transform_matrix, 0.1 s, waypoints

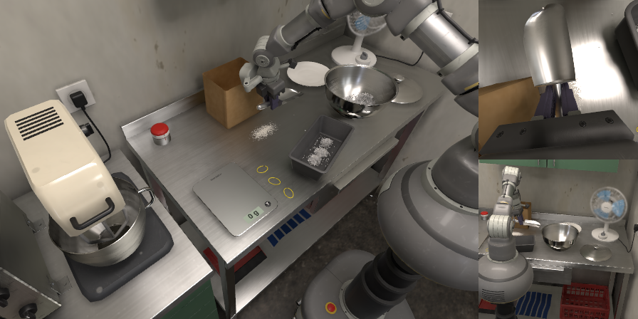R 619 34 94, 5 -25 -97, -100 2 -5, 17. Camera 51 649 734, 51 -42 -75, -64 -77 0
matrix: -0.036 -0.998 0.045 0.619 -0.969 0.024 -0.247 0.034 0.246 -0.053 -0.968 0.094; gripper: 0.017

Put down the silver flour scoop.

matrix: -0.037 -0.998 0.050 0.631 -0.976 0.026 -0.217 0.027 0.215 -0.056 -0.975 0.048; gripper: 0.000
